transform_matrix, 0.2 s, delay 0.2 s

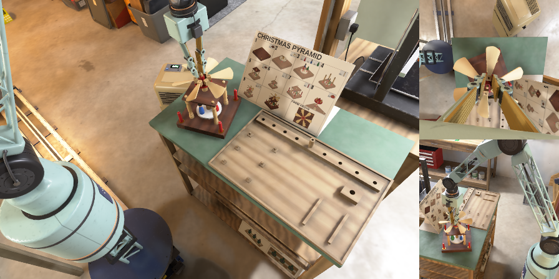R 707 -81 252, 2 0 -100, 99 -16 2, 21. Base. Camera 194 -720 903, 36 47 -81, 66 -74 -13
matrix: 0.161 0.987 0.017 0.707 0.987 -0.161 0.005 -0.081 0.007 0.016 -1.000 0.252; gripper: 0.021
base: 0.000 0.000 0.000

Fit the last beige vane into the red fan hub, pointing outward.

matrix: 0.161 0.987 0.018 0.707 0.987 -0.161 0.005 -0.081 0.008 0.017 -1.000 0.258
